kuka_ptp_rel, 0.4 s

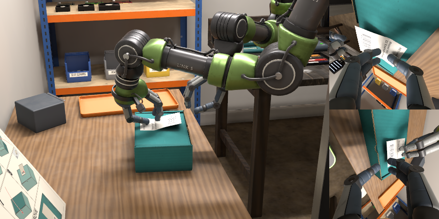R joints -46 -17 124 0 -107 46, 350 -33 122, 64 -1 -77, 77 0 64, 16, tips 0 -17 145, 12 16 146, -12 16 147. L joints -21 12 88 9 -83 -142, 472 -23 97, -44 -39 -81, 86 7 -51, 14, tips 0 16 145, 12 -15 147, -12 -15 147. Torso joints 724. Base. Camera 513 1135 596, -6 -92 -38, -100 8 -2

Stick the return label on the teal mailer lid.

R: PTP_REL {A1 0.22, A2 0.26, A3 -0.32, A4 0.00, A5 0.07, A6 -0.22}
R: GRIP(16.3)
L: GRIP(43.1)
